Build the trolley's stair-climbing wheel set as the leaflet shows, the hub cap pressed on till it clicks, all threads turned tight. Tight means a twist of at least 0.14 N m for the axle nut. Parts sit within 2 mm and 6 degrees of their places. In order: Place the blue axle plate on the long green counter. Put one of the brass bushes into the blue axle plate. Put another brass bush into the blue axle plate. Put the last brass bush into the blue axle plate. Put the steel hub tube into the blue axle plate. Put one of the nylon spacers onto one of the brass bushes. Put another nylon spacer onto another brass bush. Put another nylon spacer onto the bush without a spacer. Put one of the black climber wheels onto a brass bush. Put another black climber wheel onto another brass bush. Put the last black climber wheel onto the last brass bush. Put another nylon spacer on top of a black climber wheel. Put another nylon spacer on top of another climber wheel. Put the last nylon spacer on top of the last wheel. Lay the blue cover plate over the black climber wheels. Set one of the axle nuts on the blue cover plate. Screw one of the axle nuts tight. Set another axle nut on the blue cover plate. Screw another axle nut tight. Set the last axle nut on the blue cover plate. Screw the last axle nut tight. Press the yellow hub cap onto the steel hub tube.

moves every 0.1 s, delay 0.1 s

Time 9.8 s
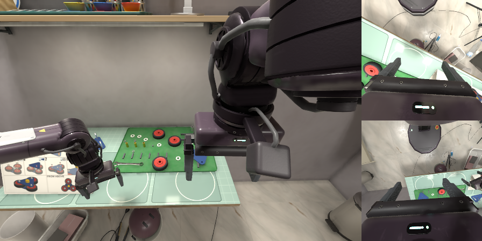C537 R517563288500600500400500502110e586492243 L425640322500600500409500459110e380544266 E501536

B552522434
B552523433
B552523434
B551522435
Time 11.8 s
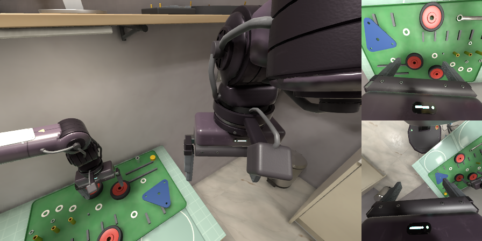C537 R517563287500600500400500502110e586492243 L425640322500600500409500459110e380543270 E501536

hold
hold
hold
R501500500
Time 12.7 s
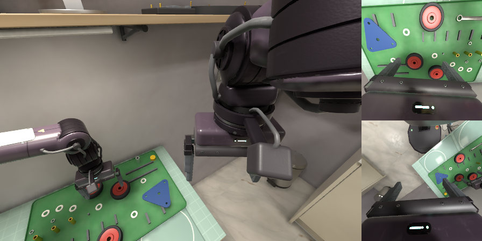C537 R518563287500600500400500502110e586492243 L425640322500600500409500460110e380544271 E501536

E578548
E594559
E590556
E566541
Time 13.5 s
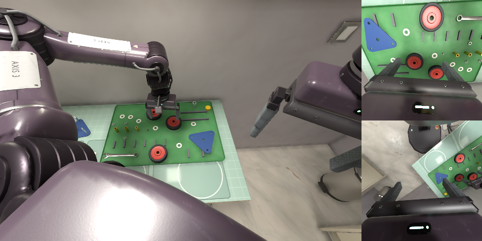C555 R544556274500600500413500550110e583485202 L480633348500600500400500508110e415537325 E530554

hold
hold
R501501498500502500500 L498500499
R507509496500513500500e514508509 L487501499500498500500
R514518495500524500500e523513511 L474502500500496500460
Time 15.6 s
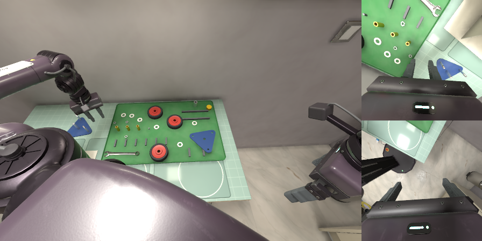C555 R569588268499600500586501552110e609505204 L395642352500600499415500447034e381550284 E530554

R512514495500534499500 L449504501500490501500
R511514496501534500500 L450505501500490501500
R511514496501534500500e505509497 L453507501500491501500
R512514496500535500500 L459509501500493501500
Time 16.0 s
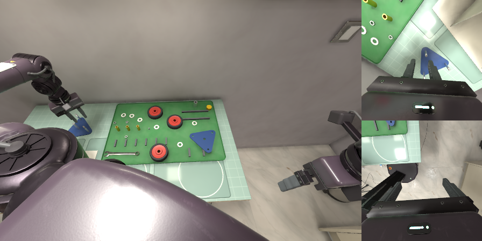C555 R574595267500600500600500501110e613511204 L373645354500600500425500434034e381549285 E530554

R512514496500535500500 L471512500501495500500
R512514496500534500500 L483513500501497500500
R512514495500534500500 L492508499
R512515495500534500500e503508499 L498501498
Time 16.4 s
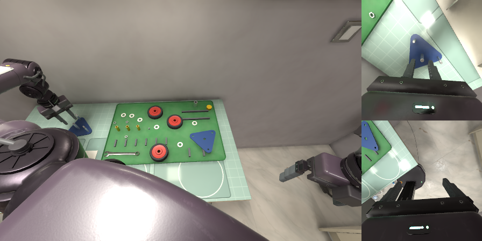C555 R579601265500600500586500450110e616516202 L359650354501600500430500428034e383550290 E530554

R512515496500534499500
R512515496500534499500
R513515496500534500500
R513515496500534500500
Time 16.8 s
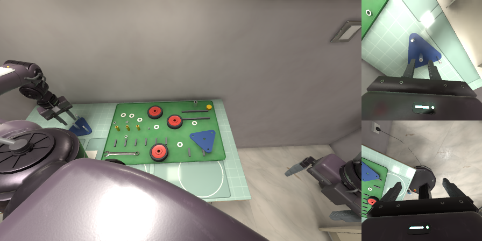C555 R584608264500600500549500413110e618521201 L358650354500600500430500428034e383550291 E530554

R513516495500534500500e504509496
R514517495500534500500e503509496
R514518496501534500500e503511496
R514519495500534499500
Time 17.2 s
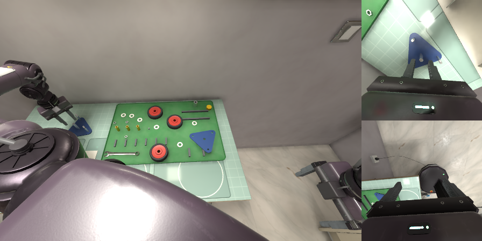C555 R590615263499600500497500400110e620526198 L358650354500600500430500428034e383550291 E530554

R516520494500534499500
R517520495500533500500
R516519495500529500500
R513517496500523500500
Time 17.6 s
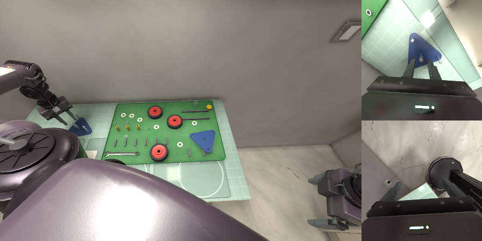C555 R597624261500600500447500415110e621532196 L358651354500600500430500428034e383550291 E530554

R508510497501513500500
hold
hold
R500499499500500500500
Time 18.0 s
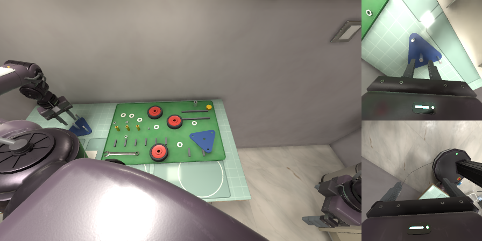C555 R600629260500600500430500429110e622535194 L358650354500600500430500428034e383550291 E530554

hold
hold
hold
hold
hold
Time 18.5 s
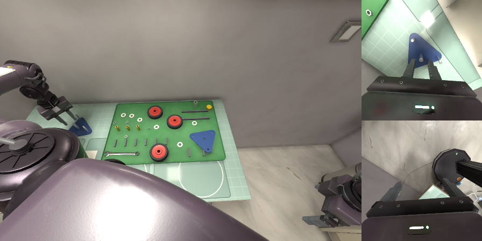C555 R600629260500600500430500429110e622535194 L358651354500600500430500428034e383550291 E530554

L501509500
L501518501
L501521501
L501519500
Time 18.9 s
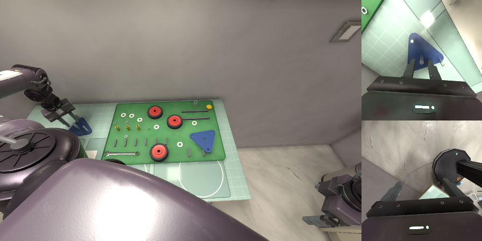C555 R600629260500600500430500429110e622535194 L358656355500600500431500428034e384551293 E530554

L500514498
L500509498
L500504498
hold
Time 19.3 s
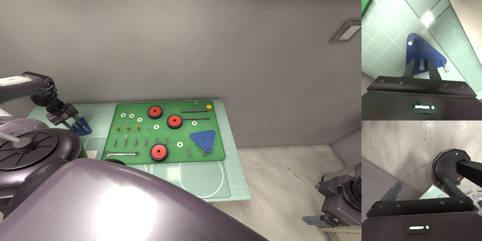C555 R600629260500600500430500429110e622535194 L358662355500600500431500428034e386553296 E530554

hold
L500499499500500500466
hold
hold
hold
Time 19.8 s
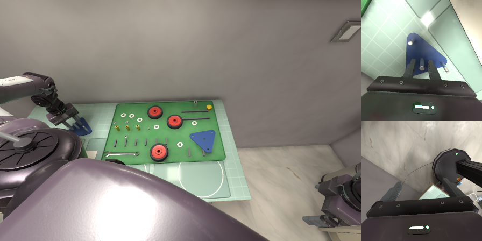C555 R600629260500600500430500429110e622535194 L358662355500600500431500428025e386553297 E530554

hold
hold
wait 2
L501489499
L501478499
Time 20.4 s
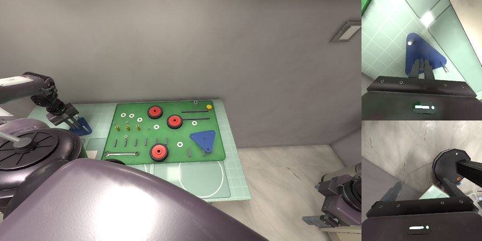C555 R600629260500600500430500429110e622535194 L358662355500600500431500428012e386553297 E530554

L500469499
L500464498
L501469498
L501479499
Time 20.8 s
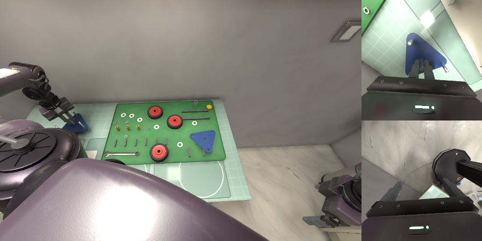C555 R600629260500600500430500429110e622535194 L358651355500600500431500428012e383550291 E530554

L501489499
hold
hold
hold
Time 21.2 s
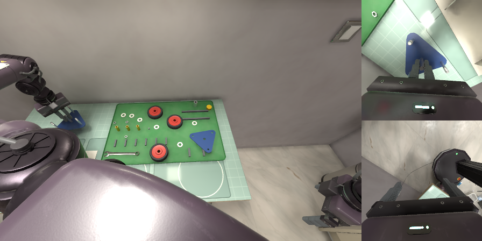C555 R600629260500600500430500429110e622535194 L358646355500600500431500428012e383550290 E530554

B500500499
B496499491
L501497499 B490497476
L501496498 B484494460
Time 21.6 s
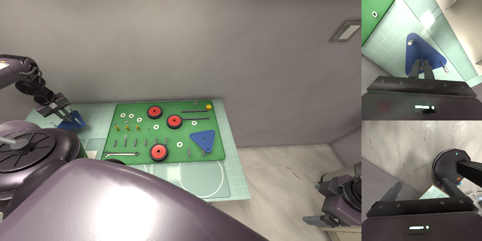C555 R600629260500600500430500429110e622535193 L358646354500600500431500428012e383549289 E530554

B478493448
B474492439
B473492434
B473492434
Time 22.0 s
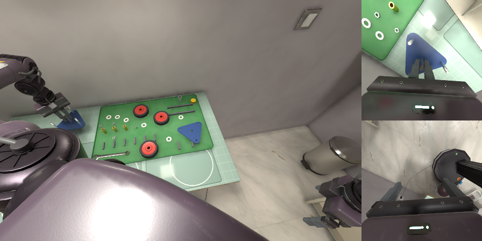C555 R600629260499600500430500429110e622536193 L358645354500600500431500428012e382549289 E530554

B475493440
B479494449
B485495462
B492497478
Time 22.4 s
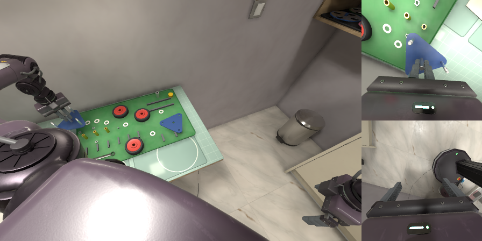C555 R600629261500600500430500429110e622535195 L358646355500600500430500428012e383550291 E530554

hold
hold
hold
hold
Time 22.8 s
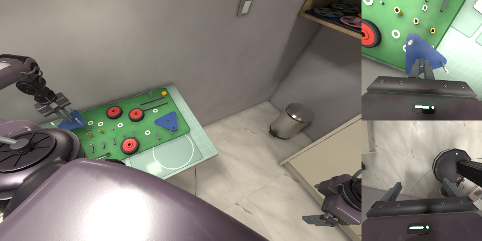C555 R600629261500600500430500429110e622535194 L358646355500600500431500428012e383550291 E530554

hold
hold
hold
hold
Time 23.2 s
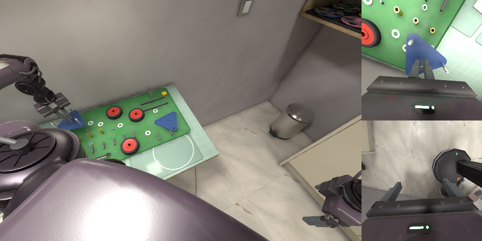C555 R600629260500600500430500429110e622536194 L358646355500600500431500428012e383550290 E530554

L513498498500505500500
L525497495500510500500
L531496494501513500500
L533496493501514500500
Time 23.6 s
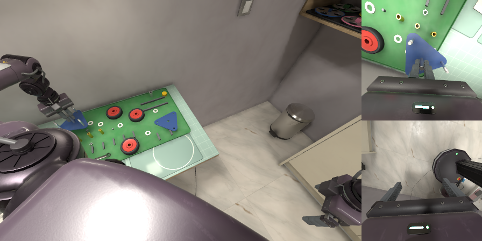C555 R601629260500600500430500429110e622535193 L364646354500600500425500434012e382549287 E530554

L533497494500515500500
L530498495499516500500
L528498496500516500500
L528498495500515499500
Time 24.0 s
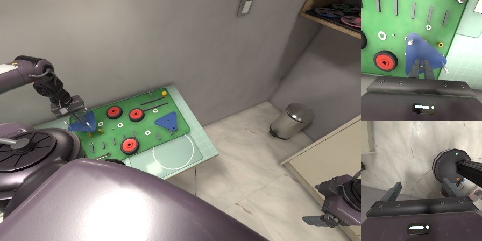C555 R600629260500600500430500429110e622535194 L378645352500600500412500453012e381547284 E530554

L527497494500515499500
L526497495500515500500
L525497496500515500500
L525498496500515500500
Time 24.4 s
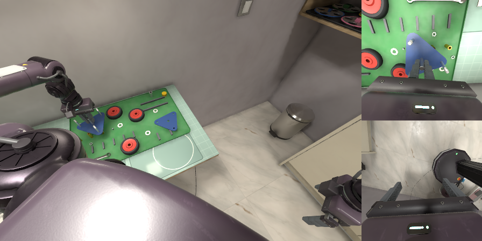C555 R600629260500600500430500429110e622535194 L390645351500600500403500475012e380547283 E530554

L524498495500515500500
L523497495500515500500e500504502
L523497496501515500500
L523497496501516499500
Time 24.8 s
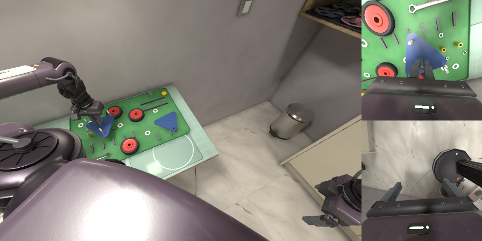C555 R600629260500600500430500429110e622535194 L400646349500600499400500499012e380547284 E530554

L523498495500516500500
L523498496500515500500
L523498496500515500500
L522497496500515500500
